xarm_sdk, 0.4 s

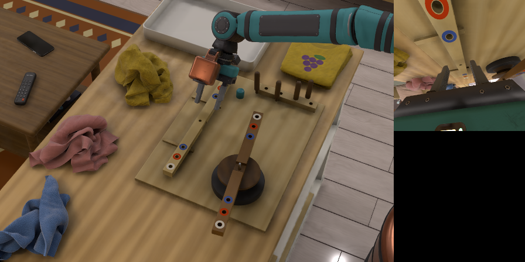R 870 -187 69, 21 58 -79, -94 33 0, 50. Camera 788 1028 1348, 6 -65 -76, -99 -11 2
arm.set_servo_cartesian([869.7, -187.3, 69.2, -179.7, 37.9, -109.1])
arm.set_gripper_position(386)

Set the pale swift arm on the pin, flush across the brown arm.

arm.set_servo_cartesian([873.3, -176.8, 41.2, -179.7, 37.9, -109.1])
